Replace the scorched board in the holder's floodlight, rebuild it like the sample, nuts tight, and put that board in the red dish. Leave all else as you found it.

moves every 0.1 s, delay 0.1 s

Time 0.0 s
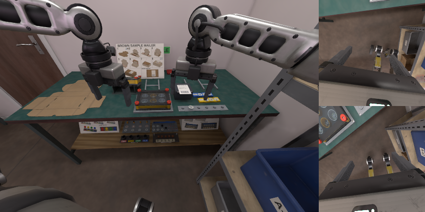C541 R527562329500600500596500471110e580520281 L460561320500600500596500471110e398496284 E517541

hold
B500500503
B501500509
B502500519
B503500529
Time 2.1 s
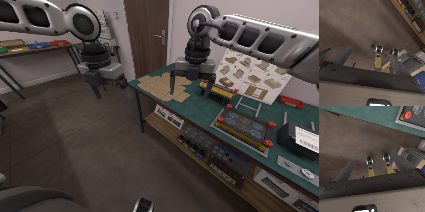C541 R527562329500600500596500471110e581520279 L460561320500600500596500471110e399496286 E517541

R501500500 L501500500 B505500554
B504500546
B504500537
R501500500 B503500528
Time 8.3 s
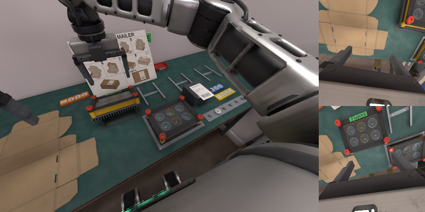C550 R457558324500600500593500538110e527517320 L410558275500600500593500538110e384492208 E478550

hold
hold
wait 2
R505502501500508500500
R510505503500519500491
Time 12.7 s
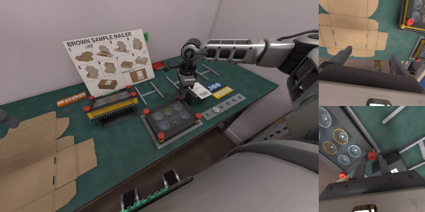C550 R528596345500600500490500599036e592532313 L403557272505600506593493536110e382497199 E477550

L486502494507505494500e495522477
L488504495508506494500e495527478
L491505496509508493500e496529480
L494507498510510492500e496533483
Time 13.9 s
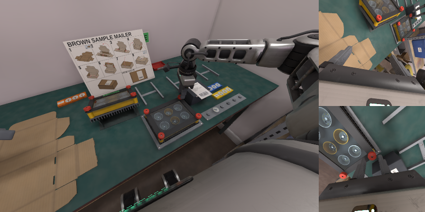C550 R528597345500600500490500600036e592532313 L405565278550579536586459469110e377542189 E477550

L548496530521531498500e502529545
L555492530522533500500e504522551
L559488527522534501500e507516556
L562486523523534503500e510508558
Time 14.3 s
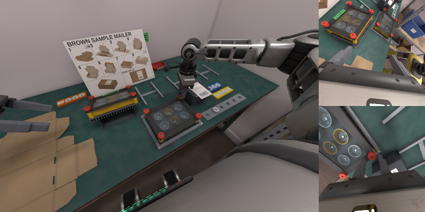C550 R528596345500600500490500599036e592532313 L426564291568566530559474424110e378556209 E477550

L564485518523535505500e513500559
L565485512523536507500e516491560
L564486506523536508500e518484557
L562488501522535510500e521478554
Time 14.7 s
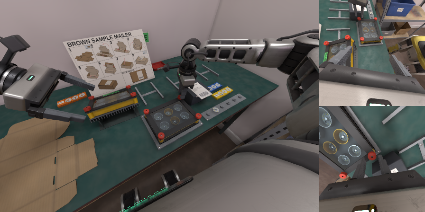C550 R528597345500600500490500599036e592532313 L453558299575564513511507401110e384556235 E477550

L558491496521534512500e524472551
L553496492520534513500e527469546
L547500490519533513500e527465539
L541504488517532514500e529464534
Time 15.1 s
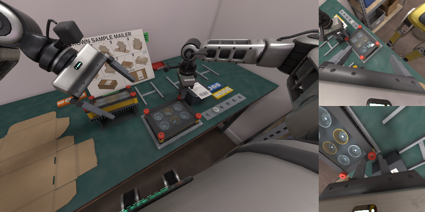C550 R528597345500600500490500599036e592532313 L479555298565576496457533416110e394545257 E477550

L534507488516530515500e530463529
L528510489514528516500e531463524
L522512490513526516500e531464519
L517512490511524515500e528469514
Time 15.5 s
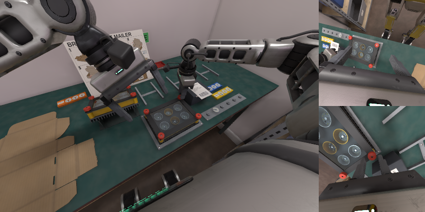C550 R528597345500600500490500599036e592532313 L494557293543590491418535454110e407529270 E477550

L512513492510522514500e527470510
L508513494508520514500e527474508
L505511496507517513500e524476505
L503510497505515511500e521481503
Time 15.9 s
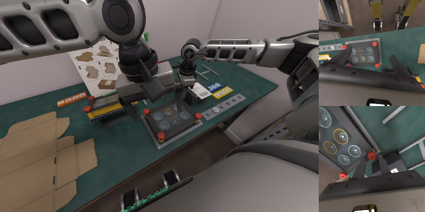C550 R528597345500600500490500599036e592532313 L500563289519598494402519490110e420516275 E477550

L501509498504512509500e518485502
L500507499504509508500e515488501
L500504500503507506500e511490500
L500503500501505504500e507494500
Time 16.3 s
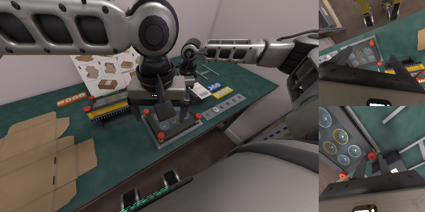C550 R528597345500600500490500599036e592532313 L501567289504600499400504509110e428509276 E477550

hold
hold
hold
L500505500500504500493
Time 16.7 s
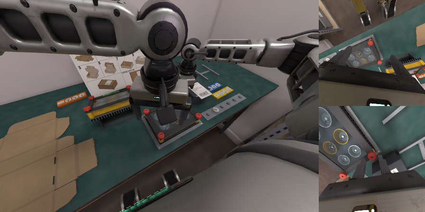C550 R528596345500600500490500599036e592532313 L501568289500600500401500514110e430507276 E477550

L501512501500510500476
L502521502500517500500
L502527503500523500481
L502532503500528500500
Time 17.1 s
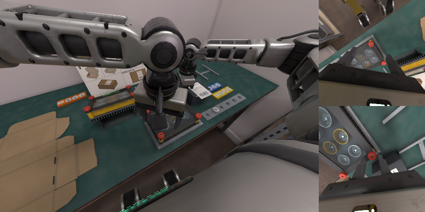C550 R528596345500600500490500599036e592532313 L501574289500600499405500532072e430511278 E477550

L502534503501529499481e503520505
L503534503501529499500e503518504
L503533503500529500488e506518504
L502529503500525500500
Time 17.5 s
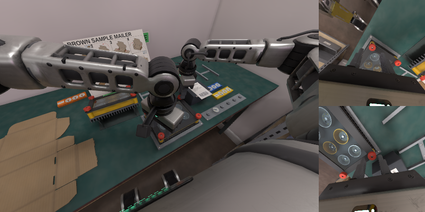C550 R528597345500600500490500599036e592532313 L502589291500600500427500569036e431519280 E477550

L501522502500520500500
L501512501500511500500
L501504500500504500500
L500500500
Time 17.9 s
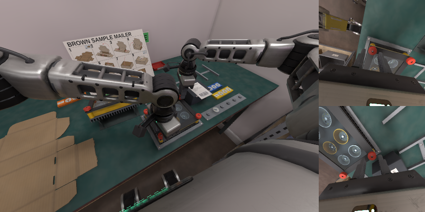C550 R528597345500600500490500599036e592532313 L503597291500600499446500584036e433525281 E477550

hold
hold
R500503500500501500500 L500503500
R499507500 L499506500
R499511501500502499500 L499510501500501500500
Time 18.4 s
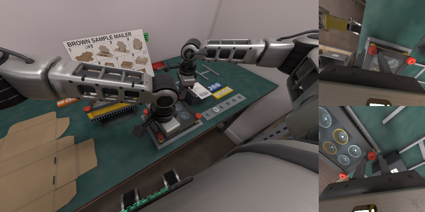C550 R528597345500600500491500600036e592532313 L503597291500600500446500584036e433526281 E477550

R498512501 L498511501
R498509500500502500500 L499509500
R499505500500501500479 L499504500501500500479
R500502500 L500502500
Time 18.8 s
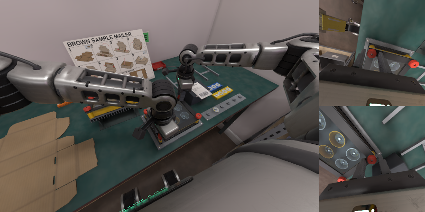C550 R527601345500600500493500600036e591534314 L502601291500600500447500585036e433528281 E477550

hold
hold
R500501500501496500500 L500501500500496500500
R500501500500475500500e501495500 L500500500500475500500
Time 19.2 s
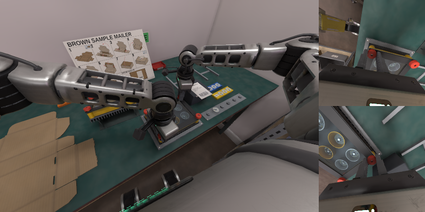C550 R527602345500600500493500600025e591534314 L502602292500600500447500585025e433528281 E477550

R500501500500453500500 L500500500500453500500
R500500500500442500500 L500500500500442500500e500498500
R500500500500439500500 L500500500500440500500
R500500500500439500500 L500500500500439500500
